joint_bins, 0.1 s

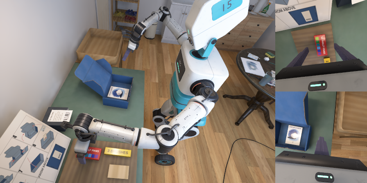R joints 119 45 -107 112 92 -78 67, 496 -187 172, 35 -1 -94, -1 -100 0, 0. L joints 91 51 -88 58 89 -87 6, 582 455 76, 9 -1 -100, -2 -100 0, 115. Torso joints 344. Base. Camera 398 709 826, -3 -67 -74, -99 -8 11

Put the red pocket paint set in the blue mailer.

128 128 128 128 128 128 128 0 124 128 125 128 129 134 128 176 128 128 128 128
